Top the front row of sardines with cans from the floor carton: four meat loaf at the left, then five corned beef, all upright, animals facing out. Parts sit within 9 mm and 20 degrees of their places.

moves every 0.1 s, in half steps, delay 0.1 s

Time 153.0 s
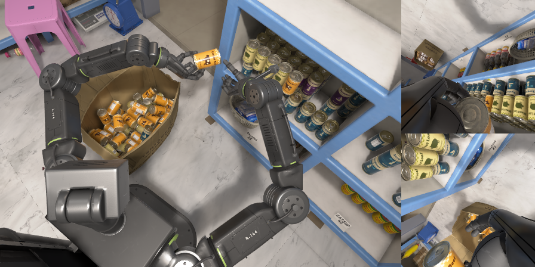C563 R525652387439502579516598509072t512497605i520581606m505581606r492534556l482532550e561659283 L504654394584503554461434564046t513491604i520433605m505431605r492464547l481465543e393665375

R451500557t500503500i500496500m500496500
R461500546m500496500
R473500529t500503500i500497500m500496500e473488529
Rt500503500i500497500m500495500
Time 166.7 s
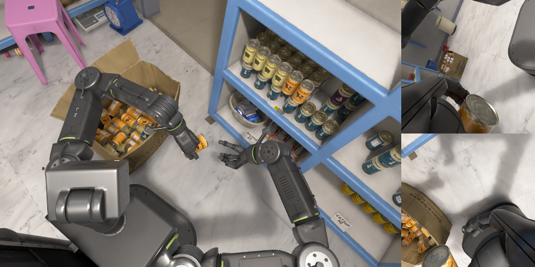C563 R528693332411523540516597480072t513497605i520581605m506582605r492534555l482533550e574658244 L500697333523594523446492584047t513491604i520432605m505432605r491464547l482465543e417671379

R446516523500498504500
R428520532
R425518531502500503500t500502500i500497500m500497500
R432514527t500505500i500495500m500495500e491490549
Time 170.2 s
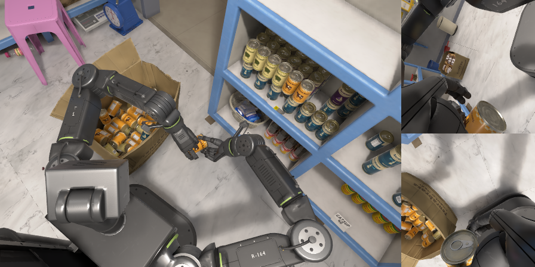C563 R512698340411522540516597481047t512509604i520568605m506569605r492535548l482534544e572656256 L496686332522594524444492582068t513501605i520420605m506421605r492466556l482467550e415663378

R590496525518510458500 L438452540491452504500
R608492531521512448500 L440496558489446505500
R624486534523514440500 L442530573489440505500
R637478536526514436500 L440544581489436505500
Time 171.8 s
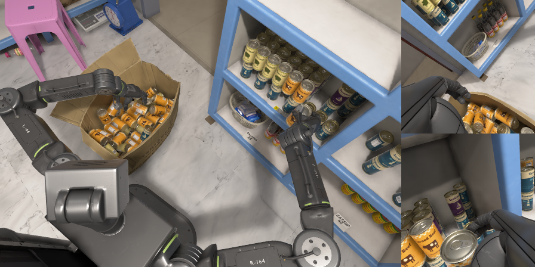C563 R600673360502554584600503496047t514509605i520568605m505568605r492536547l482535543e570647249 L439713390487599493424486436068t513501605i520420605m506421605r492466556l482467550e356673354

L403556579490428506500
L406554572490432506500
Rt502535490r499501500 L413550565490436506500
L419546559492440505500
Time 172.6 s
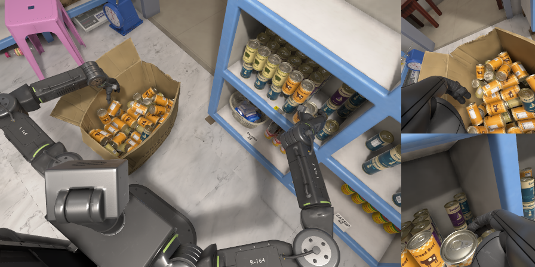C563 R601672361505553584600500494047t513509604i520568605m505568605r491536547l482535543e570647250 L412730410494596473485472405068t513501605i520420605m506421605r492466556l482467550e353674351

L494502506
hold
hold
hold
R519502519 L509532485496508500500t500498500i500501500m499501500
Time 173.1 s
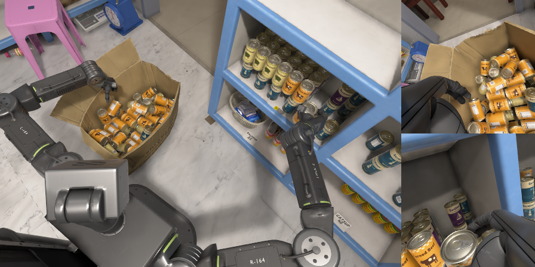C563 R601672361505553584600500494047t513509604i520568605m505568605r491536547l482535543e570647250 L411730411494596473488472405068t513501605i520420605m506421605r492466556l482467550e354674351

R538506540 L519566471493516500500t500493501i499503501m499504500r500500498l500500499
R556510561498500501500 L528600458487524499500t500499500i500501500m500501500r500500499l501500500
R564510570e482512590 L531616452485528498500
R564512570498500501500e477516598 L534628445482532497500r500500501
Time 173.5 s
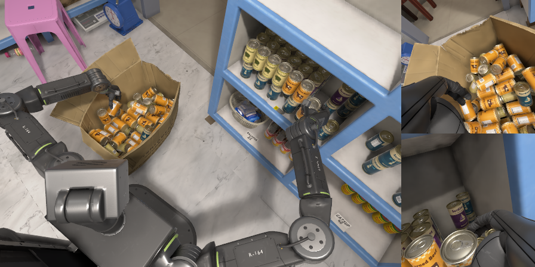C563 R609674369504554584600501495047t513509604i520568605m505568605r491536547l482535543e569649260 L415744406491594468477466409064t513499605i520422606m505422605r492466555l482467550e355676353

R557516566 L535638440482534497500m500499500
R540514548t502535490 L536642437482534497500
R523512528 L534640438483534496500
L530628440483530496500e550542537
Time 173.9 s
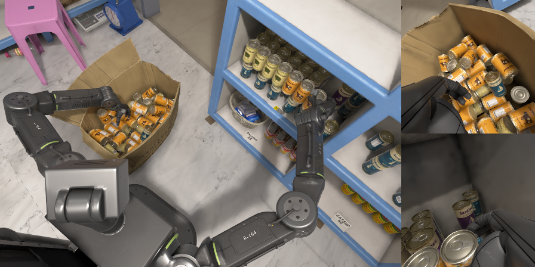C563 R617676379503555584600501495047t513509604i520568605m505568605r491536547l482535543e565652272 L421768395485590460459457419065t513500605i520421605m505422605r492466556l483467550e362682359

R502502503t502527495i499485498m500487497 L528620447486528497500
Rt500510500i500495500m500495500 L521628458489522498500
R500500500t500499500i500501500m500501500 L516638469492516498500
Ri500501500m500501500 L507606481494510499500
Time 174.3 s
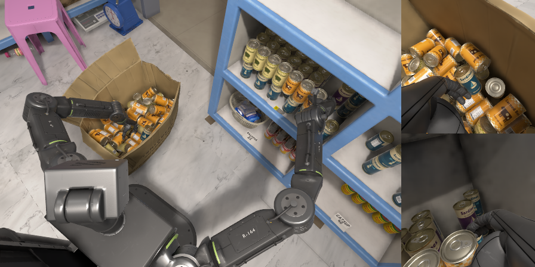C563 R617677379504555584600501494049t513507605i520569605m505569605r491536547l482535543e565653273 L424791387480587455448451430065t513500605i520421605m505421605r492466556l483467550e371691364

Rt499499500i500502500m500502500 L503556491
Rt499498500i500502500m500502500 L501516497
R501496497t500494500i500505500m500505500r500499501l500499501
Ri500507500m500507500r500500503
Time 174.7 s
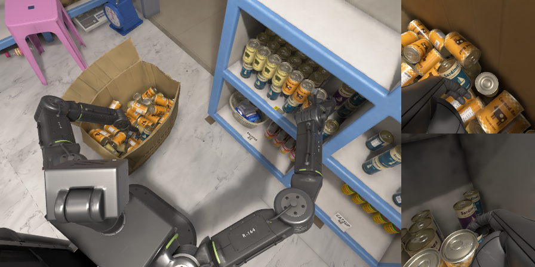C563 R617677379504555584600501494056t512504605i520572605m506572605r491536547l481535543e565653273 L425798386479586454446451432065t513500605i520421605m505421605r492466556l483467550e375695365

R500496496t500497500i500504500m500505500r500499504l501498504
R498496482m500501500
R496494467t500501500r501498504l501499505
R480494444r500499504
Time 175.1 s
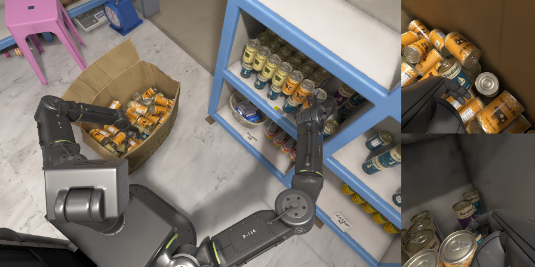C563 R617676377504554584600501494063t513501604i520576605m506577605r491535552l482533547e566652271 L425798386479587455446451432065t513500605i520421605m505421605r492466556l483467550e375695365

R462494427t500498500i500504500m500503500r500499503e523478414
R433492414503492501500t500495500i500505500m500505500l500500501e525482391
R408492412506480501500t500496500r500500501l500500501e523490376
R393490422512460504500e521508373
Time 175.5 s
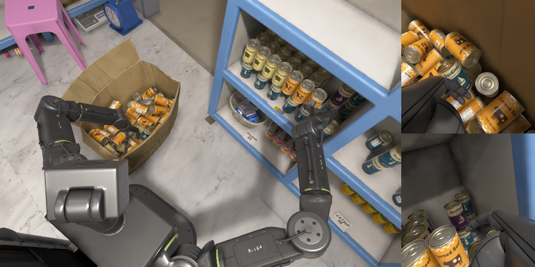C563 R608675364502553585600501498071t513497604i520581605m506581605r492534555l482533550e570649254 L425798386479587454446451432065t513500605i520421605m505421605r492466556l483467550e375695365

R391488434516444506500
R400486452520430509500
R411482462522422508500
R427478468523426507500e504526443
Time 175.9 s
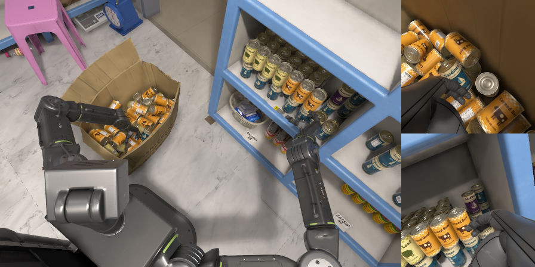C563 R590673355469545584594503533072t513497604i520581605m506581605r492534555l482533550e572652236 L425798386479587455446451432065t513500605i520421605m505421605r492466556l483467550e374695365

R443474470525436505500e508548457
R463480479519458504500
R480488487511476502500
hold
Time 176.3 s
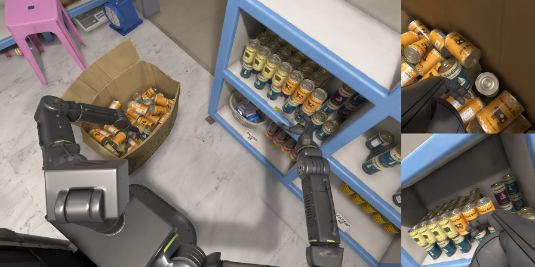C563 R581670351445535576581500558072t513497604i520581605m506581605r492534555l482533550e573659230 L425798386479587455446451432065t513500605i520421605m505421605r492466556l483467550e375695365

hold
R499498498
hold
L500480500
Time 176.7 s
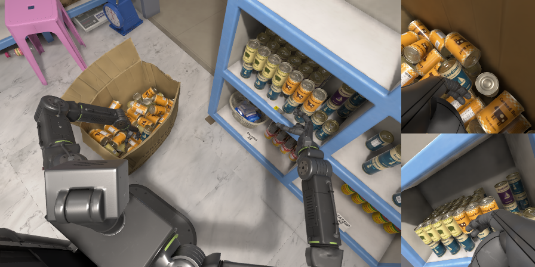C563 R581669351444534575580500560072t513497604i520581605m506581605r492534555l482533550e574659230 L425798386479587455446451432065t513500605i520421605m505421605r492466556l483467550e375695365

L500444500
L500402500
L500370500
L500348500
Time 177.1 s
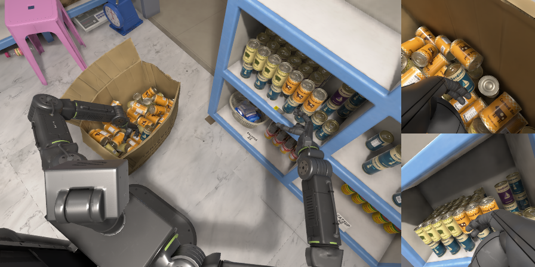C563 R581669351444534575580500560072t513497604i520581605m506581605r492534555l482533550e574659230 L425785386479587455446452431066t513500605i520421605m505421605r492466556l483467550e369689363

L500332500
L499326498
L499328498498500501500
L499340498
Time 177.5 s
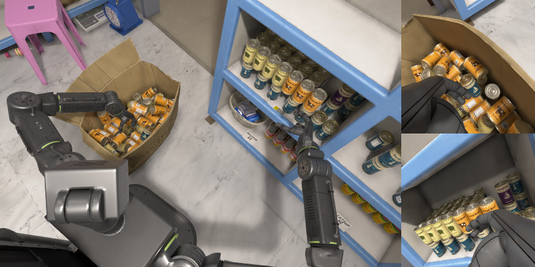C563 R581669351444534575580500560072t513497604i520581605m506581605r492534555l482533550e574660230 L425756386480587456446452431066t513500605i520421605m505421605r492466556l483467550e359679357

L501356497
L499386498
L499430498
hold
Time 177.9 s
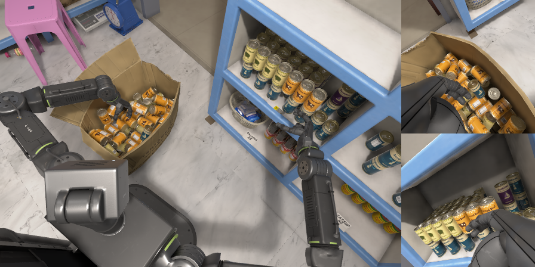C563 R581669351444534575580500560072t513497604i520581605m506581605r492534555l482533550e574660230 L425736386479587455446452431066t513500605i520421605m505421605r492466556l483467550e356676353

hold
L502498499
hold
hold
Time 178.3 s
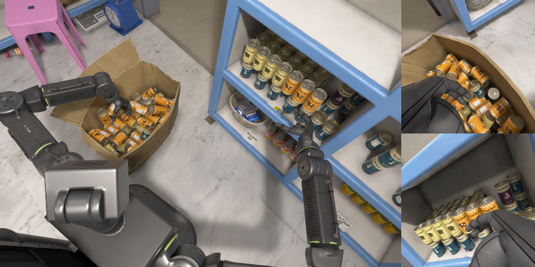C563 R581669351444534575580500560072t513497604i520581605m506581605r492534555l482533550e574659230 L425735386479587455446451431066t513500605i520421605m505421605r492466556l483467550e356676354

B504501492
B510504477
L500500500 B518506459
R500500500 B524508445
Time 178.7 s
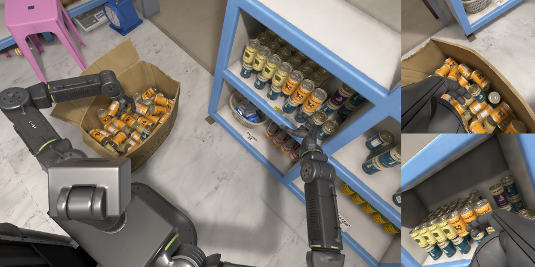C563 R587669346448534579584500555072t513497604i520581605m506581605r492534555l482533550e573660227 L434735391476587456442451435066t513500605i520421605m505421605r492466556l483467550e363676363

B528509435
B529509432
B528509434
B525508442
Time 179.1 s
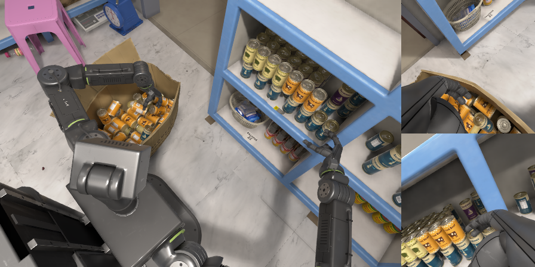C563 R606670330464534587593500538072t513497604i520581605m506581605r492534555l482533550e569660214 L464735403468587461431451447066t513500605i520421605m505421605r492466556l483467550e389676388

B520506454
B512504471
hold
hold
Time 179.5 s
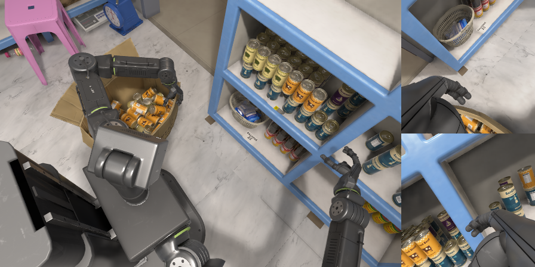C563 R614669320473534590596500529072t513497604i520581605m506581605r492534555l482533550e566660209 L479735406465587464426451454066t513500605i520421605m505421605r492466556l483467550e403676399

hold
hold
hold
hold
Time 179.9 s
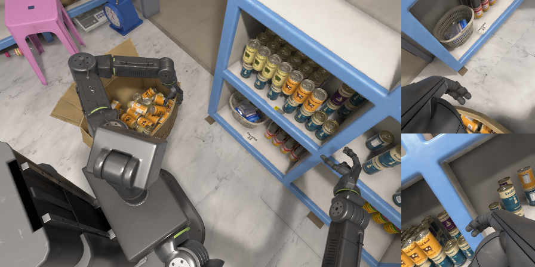C563 R614669320472534590596500529072t513497604i520581605m506581605r492534555l482533550e566660209 L479735406465587464426451454066t513500605i520421605m505421605r492466556l483467550e403676398

L486520530507486500500
L473542562513472499500
L458564594521458499500
L449574609525452498500
L438584623529446498500
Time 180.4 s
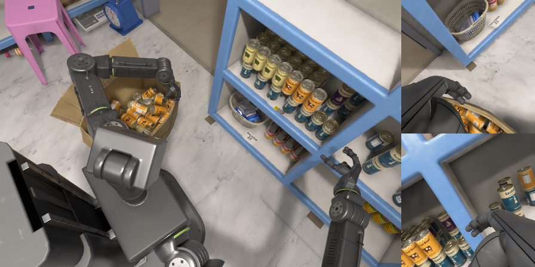C563 R614669320472534590596500529072t513497604i520581605m506581605r492534555l482533550e566660209 L475743416471589465435455439066t513500605i520421605m505421605r492466556l483467550e401676397

L432588631532440498500
L425590636534438497500
L423588635535438499500
L423582625532442498500
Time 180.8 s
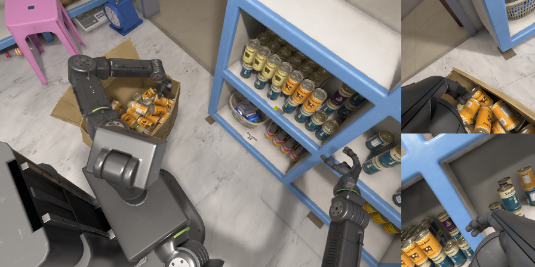C563 R614669320472534590596500529072t513497604i520581605m506581605r492534555l482533550e566659209 L464758439482595473460468414066t513500605i520421605m505421605r492466556l483467550e402678398

L430576614531448499500
L439588594526456500500
L452598573522466500500
L469578544514478500500
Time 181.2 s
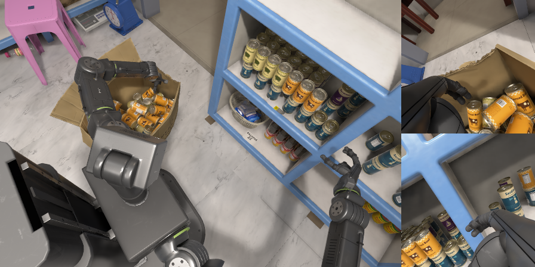C563 R614669320472534590596500529072t513497604i520581605m506581605r492534555l482533550e566659209 L453772458489598483488482402066t513500605i520421605m505421605r492466556l483467550e409684400

hold
L493512507
L499500503
hold
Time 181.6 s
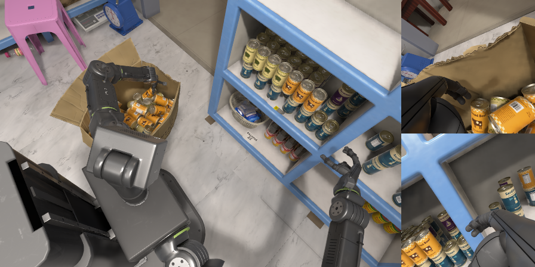C563 R614669320472534590596500529072t513497604i520581605m506581605r492534555l482533550e566659209 L450780462490599487495486401066t513500605i520421605m505421605r492466556l483467550e412687401

hold
hold
L500528500498502494500e518510505
L501560502496502491500
L498586501494502490500
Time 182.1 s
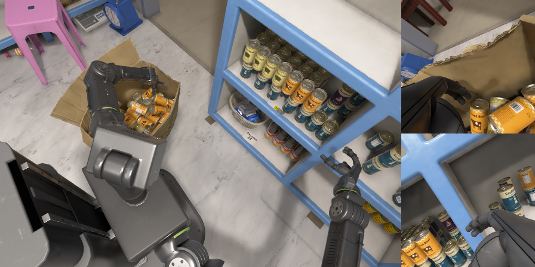C563 R614669320472534590596500529072t513497604i520581605m506581605r492534555l482533550e566660209 L450784462493599486494486401066t513500605i520421605m505421605r492466556l483467550e414689402

L499594498495502492500
L500582496497502492500
L500568493500502496500t500498500i500503500m500503500
L497552492t500496500i500505500m500505500
